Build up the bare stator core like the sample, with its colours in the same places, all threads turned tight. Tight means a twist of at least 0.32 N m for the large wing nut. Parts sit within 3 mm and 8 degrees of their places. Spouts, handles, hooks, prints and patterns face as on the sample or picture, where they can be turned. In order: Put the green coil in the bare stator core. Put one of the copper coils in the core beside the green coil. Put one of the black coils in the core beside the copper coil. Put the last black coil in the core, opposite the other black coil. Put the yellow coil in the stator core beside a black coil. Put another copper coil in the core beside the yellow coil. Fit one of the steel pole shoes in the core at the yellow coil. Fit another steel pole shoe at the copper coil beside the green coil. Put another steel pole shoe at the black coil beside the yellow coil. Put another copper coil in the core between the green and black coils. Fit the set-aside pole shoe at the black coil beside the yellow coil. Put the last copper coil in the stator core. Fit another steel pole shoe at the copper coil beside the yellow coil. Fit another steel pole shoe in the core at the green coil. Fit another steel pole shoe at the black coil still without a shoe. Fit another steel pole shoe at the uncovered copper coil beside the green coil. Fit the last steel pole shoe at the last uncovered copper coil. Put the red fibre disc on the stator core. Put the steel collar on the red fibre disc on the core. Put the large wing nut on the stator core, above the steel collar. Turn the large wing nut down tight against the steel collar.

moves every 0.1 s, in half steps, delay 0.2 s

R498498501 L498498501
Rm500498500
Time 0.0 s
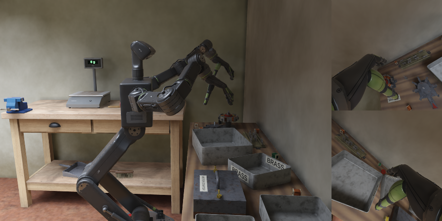C512 R560564594499600500600501504096t515488623i521606624m504606625r487607622l472604602e503552533 L586548700499600500400499496096t515512623i521394624m504394625r487393622l472396602e523535755

Ri498500500m500481499r500489501l500498501
Ri496500500m500456485r500458494l502476507 L497498503
Ri495500500m502446462r502437467l506446496
Rm502461457r503451448l507440468
Ri498500500m502484471r502479458l505464455
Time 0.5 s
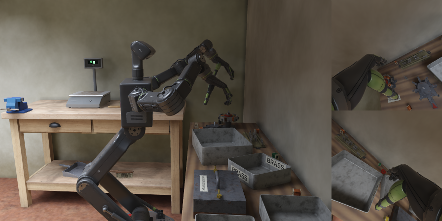C512 R560564593499600500600501504085t515488623i518605624m504570616r487575619l473587608e503552533 L586548700499600500400499496096t515512623i521394624m504394625r487393622l472396602e523535755

Rl501490466
Rm500499494l500501485
Rt500501500i500499500m500500495r500501495
R501498502498500499500t500512501i500489501l500501497
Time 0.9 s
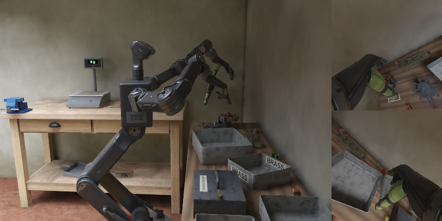C512 R560564593499600500600501504071t515488623i515605624m506544579r490539571l479538566e503552533 L586548700499600500400499496096t515512623i521394624m504394625r487393622l472396602e523535755

R506502498494500500500t500515501i500487501
R515522493487498500500t500514501i500485501
R526554488483498499500t500513500i500486500l501500500
R528578488482498497500t500513500i500487500
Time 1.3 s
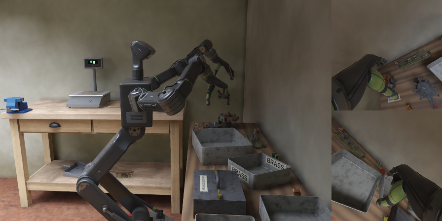C512 R562565593500600497600501504053t515501624i515593625m506544574r490540566l478539560e504552534 L586548700499600500400499496096t515512623i521394624m504394625r487393622l472396602e523535755

R526586488483498499500t500512500i500489500
R520590490485498498500t500512499i500489499m500500499r500500499l500500499
R514592492489498497500t500502500i500497500m501500500r500500501l500499500
R510592493491498498500t500499500i500498500m500500501r500500501l500499500
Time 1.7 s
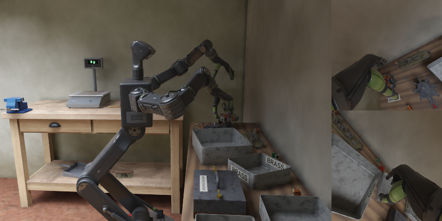C512 R568582589500599484600501505029t515516624i515577625m506544574r490540566l479539560e505557533 L586548700499600500400499496096t515512623i521394624m504394625r487393622l472396602e523535755

R509594495491498498500t501513497i501485497m500500498r500500498l500500499
R508592498t500501500i500501500m499500500r500500499l500501500
R504586499496500499500
R500570500m500500501r500500501
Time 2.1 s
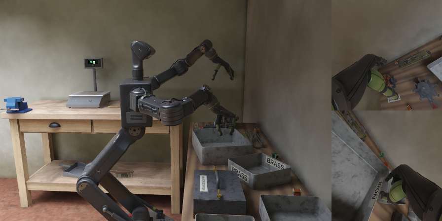C512 R571603587501597477600500507015t516524623i516566624m506544573r490540565l478539559e504564533 L586548700499600500400499496096t515512623i521394624m504394625r487393622l472396602e523535755

R498546501
R498522501e500500500
R498506501
R499498502
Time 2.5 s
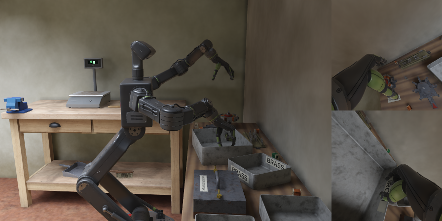C512 R572617587501597475600500506025t515519624i516575625m506544574r490540566l478540560e504569533 L586548700499600500400499496096t515512623i521394624m504394625r487393622l472396602e523535755

hold
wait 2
R496496501
R496494501
hold
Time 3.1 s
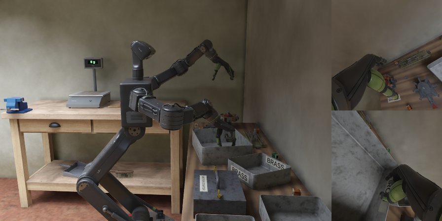C512 R572618587502597475600500506025t515519624i516575625m506544574r490540566l478540560e504568533 L586548700499600500400499496096t515512623i521394624m504394625r487393622l472396602e523535755

hold
hold
R498498492
R499498482
R501498475
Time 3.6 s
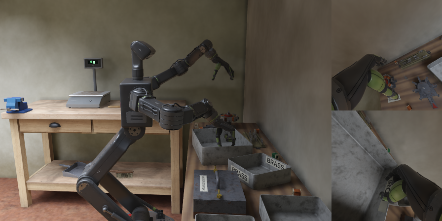C512 R572617587502597475600500506025t515519624i516575625m506544574r490540566l478540560e504568533 L586548700499600500400499496096t515512623i521394624m504394625r487393622l472396602e523535755

R501498475
R500498473
R500500471
R500500473t498499500i499501500
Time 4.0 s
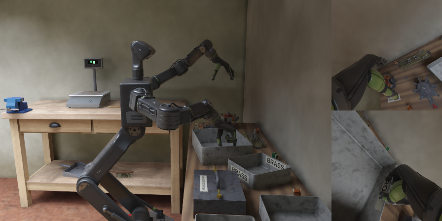C512 R572617582502597476600500506025t516519624i516575625m506544574r490540566l478540560e500567531 L586548700499600500400499496096t515512623i521394624m504394625r487393622l472396602e523535755

R499498477
R500498487
R499498496
hold
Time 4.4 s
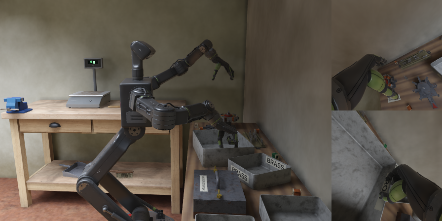C512 R573617577501597476600500506026t516519624i515575625m506544574r490540566l478540560e496567529 L586548700499600500400499496096t515512623i521394624m504394625r487393622l472396602e523535755

hold
R497492511
R497486518
R498478513
R498470507
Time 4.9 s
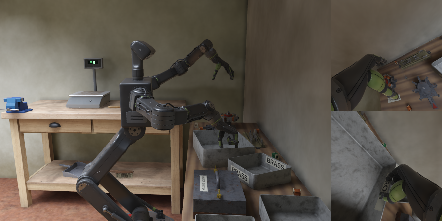C512 R573617577501597475600500506026t515518624i515576625m506544574r490540566l478540560e496567529 L586548700499600500400499496096t515512623i521394624m504394625r487393622l472396602e523535755

R495452504500498500500
R490434503502494499500
R478418502506488500500t501500500
R459412504509482502500
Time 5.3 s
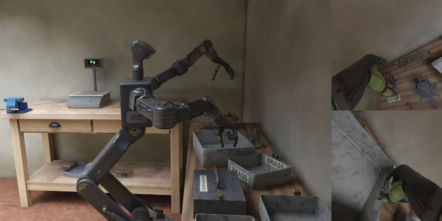C512 R572611578502597476600500507026t514518624i515576625m506544574r490540566l478540560e497565529 L586548700499600500400499496096t515512623i521394624m504394625r487393622l472396602e523535755

R443416507511476503500
R431428508514470504500
R427446507516468506500
R428460509516468506500
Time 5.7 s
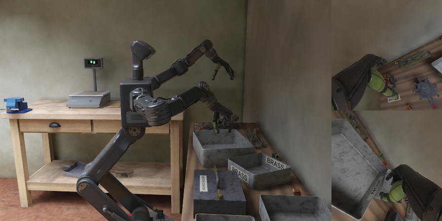C512 R564593579504598482598500520026t515518624i515576625m506544574r490540566l478540560e489561526 L586548700499600500400499496096t515512623i521394624m504394625r487393622l472396602e523535755

R430476509515470508500
R436490509515472508500
R454502507512478505500
R474510504507486504500
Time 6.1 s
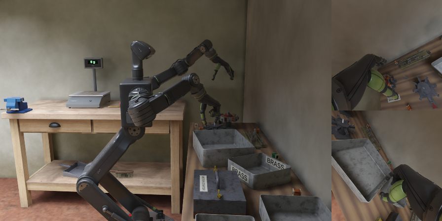C512 R551584581504600493591500540026t515518624i515576625m506544574r490540566l478540560e474560523 L586548700499600500400499496096t515512623i521394624m504394625r487393622l472396602e523535755

R489510503
hold
hold
hold
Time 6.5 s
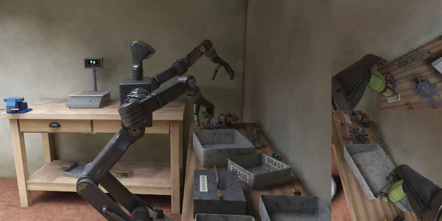C512 R542586582501600500585499553026t515518624i515576625m506544574r490540566l478540560e466561523 L586548700499600500400499496096t515512623i521394624m504394625r487393622l472396602e523535755

hold
R497496503
R495496510507500502500
R494496521514502504500
R494494529521506506500
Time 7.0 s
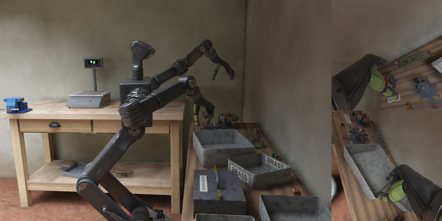C512 R542586583500600501585499553026t515518624i515576625m506544574r490540566l478540560e466561523 L586548700499600500400499496096t515512623i521394624m504394625r487393622l472396602e523535755

R493492538529506506500
R491488547536508510500
R490482551544512514500
R491474555551514516500
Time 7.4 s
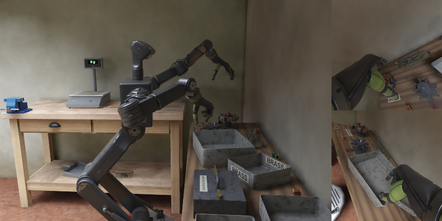C512 R541585589496599516586495550026t515518624i515576625m506544574r490540566l478540560e466561523 L586548700499600500400499496096t515512623i521394624m504394625r487393622l472396602e523535755

R494464556558518520500
R497454553564522525500
R502446548569526529500
R512438538575530534500
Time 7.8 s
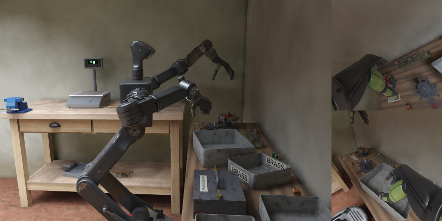C512 R540578604488581557593490535026t515518624i515576625m506544574r490540566l478540560e464561523 L586548700499600500400499496096t515512623i521394624m504394625r487393622l472396602e523535755

R522432525580534538500e487506500
R533428505584538544500e487508498
R545430484590540550500
R557440462594544555500
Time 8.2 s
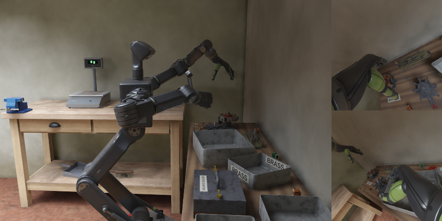C512 R544563612490532594600504509026t515518624i515576625m506544574r490540566l478540560e461561523 L586548700499600500400499496096t515512623i521394624m504394625r487393622l472396602e523535755

R567458444595546559500
R568474436596544563500
R566492436595538565500
R562514444591532567500
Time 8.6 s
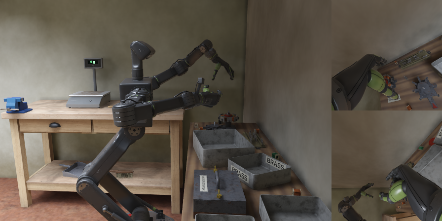C512 R556549604518472594592540494026t515518624i515576625m506544574r490540566l478540560e459562523 L586548700499600500400499496096t515512623i521394624m504394625r487393622l472396602e523535755

R558532456590528569500
R553548467588526570500
R544562474588526570500
R532568476588528572500
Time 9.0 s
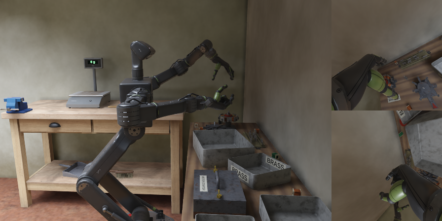C512 R574552588567440544556580524026t515518624i515576625m506544574r490540566l478540560e463561523 L586548700499600500400499496096t515512623i521394624m504394625r487393622l472396602e523535755

R517568472591534573500
R500562466590540571500
R486552467589544565500
R475540472585548560500
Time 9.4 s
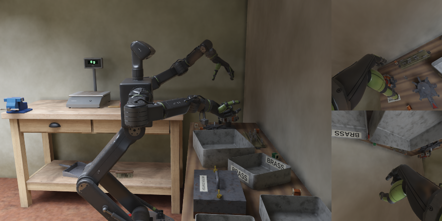C512 R582568580596474492524569569026t515518624i515576625m506544574r490540566l478540560e470562523 L586548700499600500400499496096t515512623i521394624m504394625r487393622l472396602e523535755

R465532479581548555500
R457528488576548550500
R453522495569546548500
R449518503564544547500
